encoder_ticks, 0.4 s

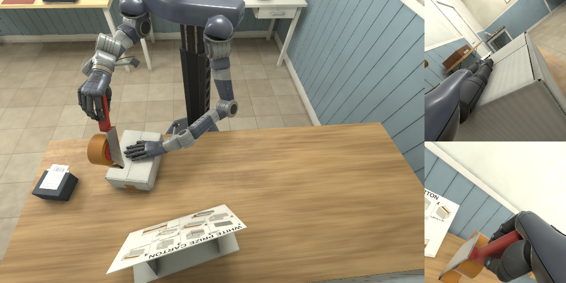R joints 10 75 -46 93 23 -81 37, 609 10 1209, 50 15 -85, 81 25 53, 16, tips 15 28 124, 20 58 126, 4 59 125, -13 53 122, -27 55 110. L joints 43 27 -62 80 76 -49 -60, 537 39 845, 24 -40 -88, -47 75 -47, 29, tips 51 -105 74, 27 -146 94, 4 -153 102, -18 -145 97, -40 -124 84. Torso joints 591. Base. Camera 879 498 1745, -51 -18 -84, -39 92 3
2160,2898,1520,3106,2307,1131,2464,16,15,28,124,20,58,126,4,59,125,-13,53,122,-27,55,110,2536,2358,1348,2955,2916,1492,1363,29,51,-105,74,27,-146,94,4,-153,102,-18,-145,97,-40,-124,84,591,0,0,2048

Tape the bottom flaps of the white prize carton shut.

2160,2898,1520,3107,2304,1135,2464,1,20,62,110,20,31,112,4,52,122,-13,54,122,-27,55,110,2564,2318,1314,2980,2879,1507,1366,28,52,-105,74,27,-146,94,4,-149,107,-18,-142,101,-40,-124,84,590,14,14,2040
